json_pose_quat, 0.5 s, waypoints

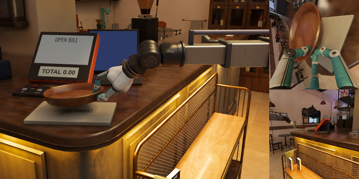R 845 -271 1258, 58 -49 -65, -47 45 -76, 7, tips 0 -18 146, 6 6 141, -5 6 141. Camera 1011 697 1583, -28 -91 -30, -96 29 0
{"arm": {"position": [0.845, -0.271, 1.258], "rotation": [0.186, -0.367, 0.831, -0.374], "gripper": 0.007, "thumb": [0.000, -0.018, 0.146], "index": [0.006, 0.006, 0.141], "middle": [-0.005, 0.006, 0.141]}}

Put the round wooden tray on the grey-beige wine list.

{"arm": {"position": [0.845, -0.271, 1.214], "rotation": [0.186, -0.367, 0.831, -0.375], "gripper": 0.000, "thumb": [0.000, -0.003, 0.139], "index": [-0.002, -0.001, 0.136], "middle": [0.002, -0.002, 0.136]}}
